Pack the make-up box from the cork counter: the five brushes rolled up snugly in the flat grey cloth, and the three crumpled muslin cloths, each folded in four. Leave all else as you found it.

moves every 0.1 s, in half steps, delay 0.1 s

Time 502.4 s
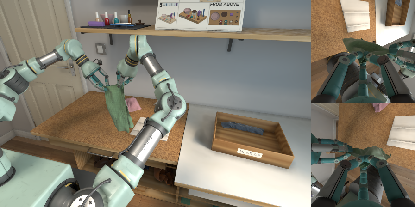C528 R464575446456582538564558449000t500496648i506504649m491507649e519569376 L443582453559581494580443518002t500509648i507495649m492495649e357562416

R496490504504516502500 L494466504523492514500
R496490504502516502500 L494466504523492514500
R496492504502516502500 L494466504521492514500
R496490504502516502500 L494468504521492512500
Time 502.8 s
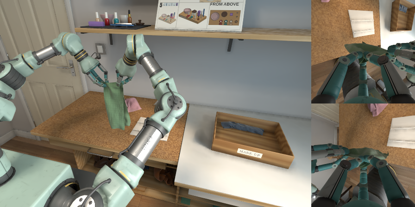C528 R463573447459580544557560443000t500496648i507504649m491507649e518569376 L442576454551585510584448514002t500509648i507495649m492495649e358553411

R496492504504514500500 L494468502521494512500
R498494502502510500500 L496476500516496507500
R498496500 L496486500
R500498498500502500500
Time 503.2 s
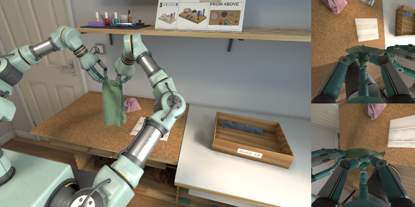C528 R462572448462579548552561440000t500496648i507504649m491507649e518569376 L441572455545587520587452512002t500509648i507495649m492495649e359549409

hold
hold
R500498496
hold
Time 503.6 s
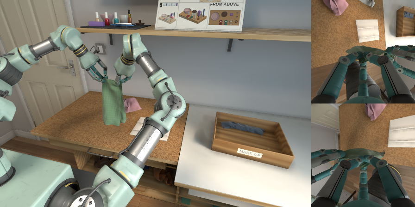C528 R462572448462579548551561440000t500496648i507504649m491507649e518568376 L441572456545587522587452512002t500509649i507495649m492495649e359549408

hold
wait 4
B500498500
B501493500
B501486500
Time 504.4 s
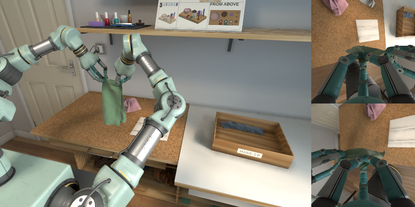C528 R462572448462579548551561440000t500496648i507504649m491507649e518568376 L441572456545587522587452512002t500509649i507495649m492495649e360549408

B502479500
B503472500
B503466500
B503461500
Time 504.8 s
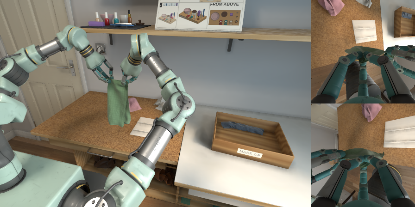C528 R472572447462579548552561440000t500496648i507504649m491507649e526568375 L450572454545587522587452512002t500509649i507495649m492495649e368549407

B504456500
B505450500
B505445500
B506441500
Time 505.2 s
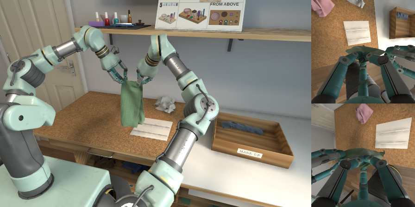C528 R491572444462579548552561440000t500496648i507504649m491507649e544568372 L469572451545587522587452512002t500509649i507495649m492495649e386549404

B506437500
B506434500
B506431500
B507429500
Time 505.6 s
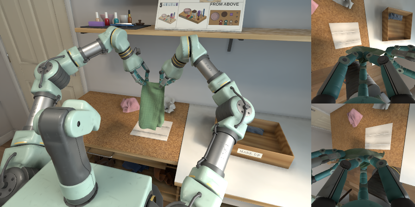C528 R518572439462579548551561440000t500496648i507504649m491507649e570568368 L496572447545587522587452512002t500509649i507495649m492495649e411549400

B507427500
B507426500
B507425500
B507425500
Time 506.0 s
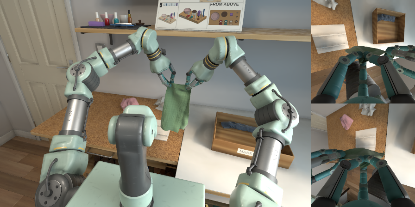C528 R548572434462579548551561440000t500496648i507504649m491507649e600568363 L527572442545587522587452512002t500509649i507495649m492495649e442549395

B507425500
B507426500
B507428500
B507431500
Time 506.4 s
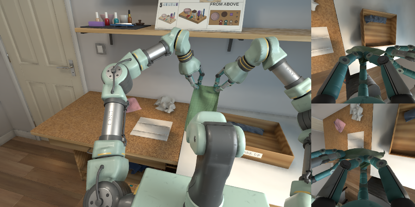C528 R584572429462579548551561440000t500496648i507504649m491507649e639568357 L562572436545587522587452512002t500509649i507495649m492495649e480549389

B506433500
B506436500
B505440500
B505445500
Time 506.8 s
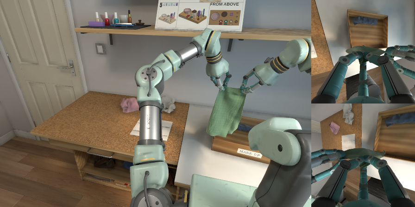C528 R611572424462579548551561440000t500496648i507504649m491507649e666568352 L589572432545587522587452512002t500509649i507495649m492495649e507549384

B505450500
B505455500
B504460500
B503466500
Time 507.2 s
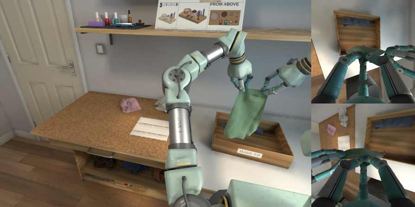C528 R628572422462579548551561440000t500496648i507504649m491507649e681568350 L607572429545587522587452512002t500509649i507495649m492495649e522549382

B502472500
B502478500
B501484500
B501491500
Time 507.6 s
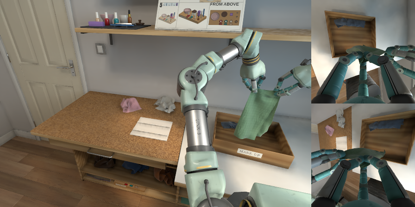C528 R639572420462579548551562440000t500496648i507504649m491507649e694568348 L618572427545587522587452512002t500509649i507495649m492495649e535549380

hold
hold
hold
hold
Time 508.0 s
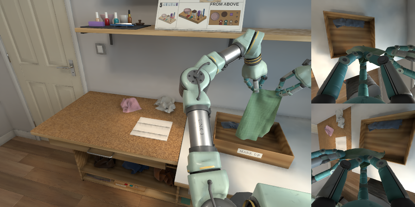C528 R640572420462579548551561440000t500496648i507504649m491507649e696568347 L618572427545587522587452512002t500509649i507495649m492495649e537549380

hold
R502498496 L502498496
hold
hold
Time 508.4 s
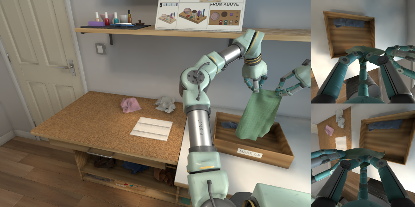C528 R640572420462579548551561440000t500496648i507504649m491507649e696568347 L619572427545587522587452512002t500509648i507495649m492495649e537549380

R498498498
hold
hold
hold
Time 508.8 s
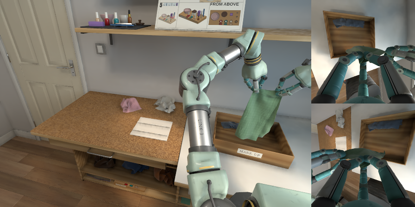C528 R640572420462579548552561440000t500496648i507504649m491507649e696568347 L619572427545587522587452512002t500509648i507495649m492495649e537549380

hold
hold
hold
hold
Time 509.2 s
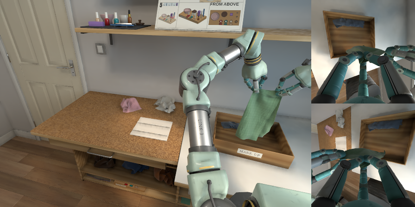C528 R640572420462579548552561440000t500496648i507504649m491507649e696568347 L619572427545587521587452512002t500509648i507495649m492495649e537549380

R502516496 L500514496
R506534496 L504532496
R510546497498500500500 L508544497498500502500
R510548499 L510546499
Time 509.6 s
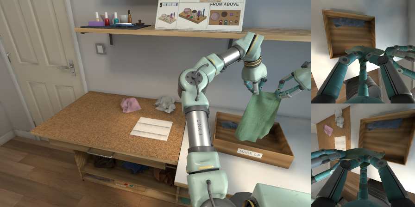C528 R640575420462579548552561440000t500496648i507504649m491507649e697570347 L619576427545587522587452512002t500509648i507495649m492495649e536550381

R510544499498500502500 L510544501
R510542499 L510542501498500500500
R510538501 L508538501
R508536503498500500500 L508534503498502500500
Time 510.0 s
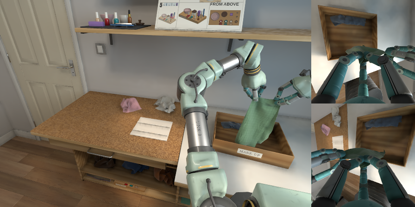C528 R642583420461579547551561439000t500496648i507504649m491507649e701576347 L621584427544587520587453513002t500509648i507495649m492495649e536554383

R506534502 L506532504498502500500
R506532502 L506530504
R506528504498498500500 L506526504498500502500
R508524507 L506524506
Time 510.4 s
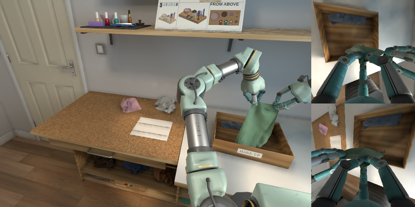C528 R644590421461580546551560439000t500496648i507504649m491507649e703582347 L623590428544588519587453513002t500509648i507495649m492495649e537558386

R505520508 L505520508
R505516508 L505516510
R505514512 L505514512500500498500
R505512514502502498500 L505512514502500498500
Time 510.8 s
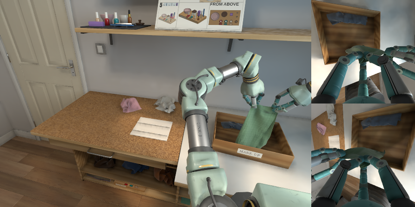C528 R645594423461580545551560439000t500496648i507504649m491507649e703583348 L624594430544588518588454513002t500509648i507495649m492495649e538560386

R507514519 L505512518
R506514521 L504512520
R508518527504502498500 L506518527504500498500
R510522531 L508524531506498498500
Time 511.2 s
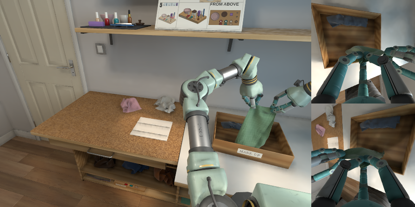C528 R646597426462580546551560439000t500496648i507504649m491507649e702585349 L625596434544588519587453512002t500509648i507495649m492495649e540562388

R511528537506502496500 L509528537506498498500
R511532541506502496500 L511530541506498498500
R511532543508502497500 L511532543508498497500
R513532543506502496500 L511532543508498497500
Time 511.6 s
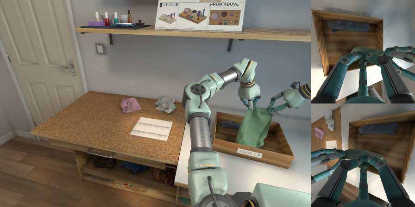C528 R648602433463579549552561440000t500496648i507504649m491507649e701588350 L627602441545586523587452512002t500509648i507495649m492495649e543566389

R513532541506502496500 L511530541508498497500
R511528539506502496500 L511528539508498499500
R511528539508504497500 L511528539508498499500
R511526537508502497500 L509526537508498499500
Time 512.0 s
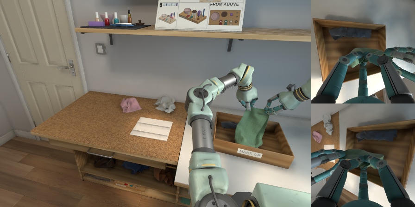C528 R651608442466577553552563442000t500496648i507504649m491507649e698592353 L630608450546584528586450510002t500509648i507495649m492495649e547571391

R511526537508502495500 L509526537508500497500
R509524535506502496500 L508524533508500497500
R504516522504502496500 L504516522
R501506510 L501506510504498498500
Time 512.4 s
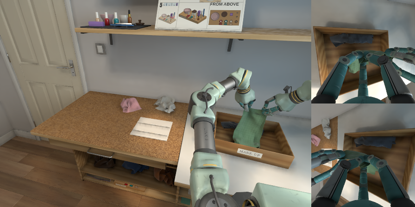C528 R652613448468576556553564444000t500496648i507504649m491507649e697594354 L632612456547583531585448508002t500509648i507495649m492495649e550575392

hold
R500496496
hold
hold
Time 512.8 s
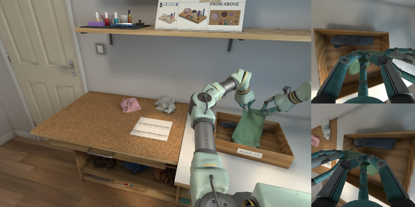C528 R653613449468576557553564444000t500496648i507504649m491507649e696595355 L632613457547582532585448508002t500509648i507495649m492495649e550576393

hold
R503508510502502498500 L501508508502500500500
R506518521506502498500 L504520520506500498500
R508530531506502496500 L506530531
R507534535506502496500 L507534535506498498500
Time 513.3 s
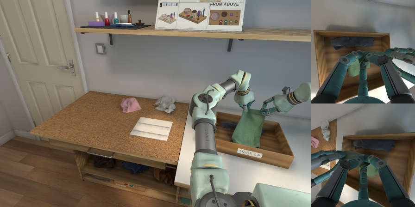C528 R654616452469575559553565445000t500496648i507504649m491507649e695597356 L633616460547581534585447507002t500509648i507495649m492495649e552578393

R507536535 L508536533506498498500
R508536531506502498500e475532518 L506536529508498499500
R506536525506502498500 L504536522
R503536516506502496500 L503534516506498498500
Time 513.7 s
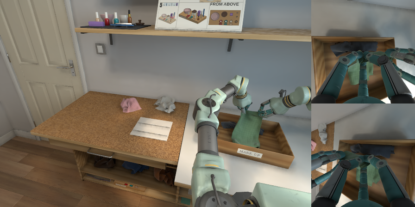C528 R655622458471574561553565446000t500496648i507504649m491507649e692600358 L634622465548580537584447506002t500509648i507495649m492495649e556582394

R499532508 L499532508
R498528500 L496528498504500498500
R497524492 L493526491
R495524488502502498500 L493524487
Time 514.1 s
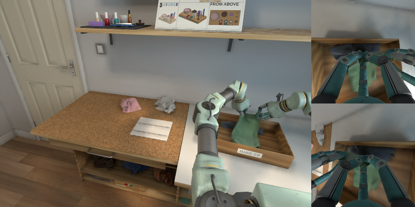C528 R655629460472573563554566447000t500496648i507504649m491507649e692606358 L635629467548578539584446505002t500509648i507495649m492495649e555587395

R493522485 L491522487502500500500
R493522485 L491522483
R491522481500500500500 L490522479
R490522477 L488522475498500500500
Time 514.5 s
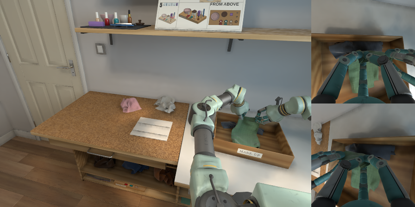C528 R654632458473572563554566448000t500496648i507504649m491507649e693608357 L634632465548578540584446505002t500509648i507495649m492495649e552589395

R488522469498498502500 L486520469
R487522465 L485520465496500500500
R487520461496498502500 L485518461
R485518461 L483518461496502502500
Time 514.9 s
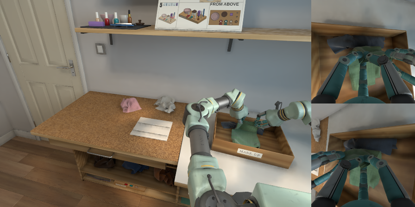C528 R652637453472573563554566447000t500496648i507504649m491507649e696612354 L632637461548579539584446506002t500509648i507495649m492495649e546590396

R487518465496498502500 L485516465496502502500
R488516467494498504500 L484514467494502502500
R488514469494498504500 L488514469494502502500
R488512469494498504500 L486514471494502502500
